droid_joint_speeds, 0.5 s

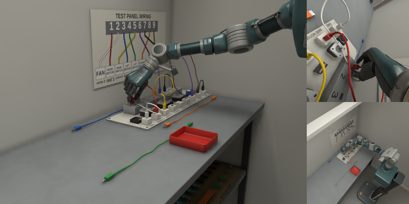R joints 63 26 -69 48 104 -49 -94, 716 -106 70, 41 1 -91, 4 100 2, 15, tips 16 26 124, 15 68 125, 6 43 74, -10 40 66, -21 39 59. Torso joints 780. Base. Camera 13 854 399, 51 -81 -28, -85 -53 1

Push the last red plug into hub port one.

[0.04, -0.05, -0.01, -0.09, 0.00, -0.10, -0.02, 0.84, -0.002, -0.002, 0.002, 0.000, 0.000, 0.000, 0.000, 0.000, 0.000, 0.000, 0.000, 0.000, 0.000, 0.000, 0.000, 0.000, 0.000, 0.000, 0.000]
